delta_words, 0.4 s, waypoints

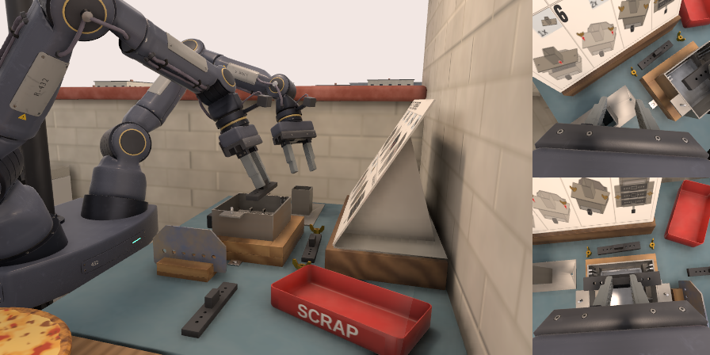R -10 170 820, 44 88 -14, -29 0 -96, 30. L 97 172 1002, 25 89 -38, -84 0 -55, 50. Camera 1154, 0 20 98, 100 -1 0

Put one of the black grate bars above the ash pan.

R down 9 away 2 tipaway 0 close 30 L near 1
